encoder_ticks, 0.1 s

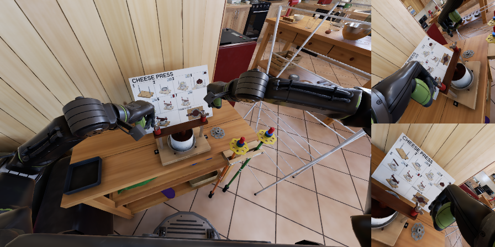R joints 94 44 -91 116 52 -62 60, 519 -85 245, 19 6 -98, 90 38 20, 0, tips 21 44 80, 18 46 124, 6 43 75, -10 40 66, -22 39 59. L joints 47 49 -37 142 47 -88 45, 406 135 242, 20 -9 -98, -89 39 -22, 0, tips 21 -44 80, 17 -48 125, 6 -44 75, -10 -40 66, -22 -39 60. Torso joints 439. Base. Head 2 49. Camera 101 3 605, 66 2 -75, 3 -100 0
3115,2545,1013,3370,2635,1345,2736,0,21,44,80,18,46,124,6,43,75,-10,40,66,-22,39,59,2581,2601,1623,3661,2579,1047,2556,0,21,-44,80,17,-48,125,6,-44,75,-10,-40,66,-22,-39,60,439,0,0,2048,2070,2603

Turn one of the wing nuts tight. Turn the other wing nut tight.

3109,2537,1011,3360,2629,1348,2737,0,22,44,81,17,48,125,6,43,75,-10,40,67,-22,39,60,2580,2601,1623,3660,2579,1047,2556,0,22,-45,81,17,-48,125,6,-44,74,-10,-40,66,-22,-39,61,439,0,0,2048,2068,2603
